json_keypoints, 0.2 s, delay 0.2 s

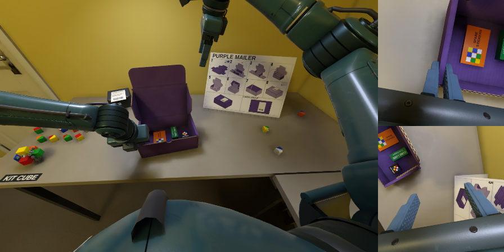R 583 -173 318, 27 10 -96, 94 -23 25, 76. L 444 102 70, 43 0 -90, -1 -100 0, 9. Base. Head -13 43. Camera 109 -18 445, 71 -16 -69, -22 -98 0
{"right": {"points": [550.6, -184.5, 433.1, 538.2, -161.7, 306.5, 628.6, -184.2, 330.1]}, "left": {"points": [392.7, 102.3, 178.4, 443.8, 87.2, 70.0, 444.2, 116.3, 70.0]}, "base": [0.0, 0.0, 0.000], "head": [-0.220, 0.759]}

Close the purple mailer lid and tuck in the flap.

{"right": {"points": [563.6, -96.5, 452.4, 560.2, -98.2, 323.2, 650.3, -99.5, 356.5]}, "left": {"points": [393.2, 102.5, 174.5, 443.2, 91.5, 65.5, 443.6, 111.5, 65.5]}, "base": [0.0, -0.1, 0.000]}
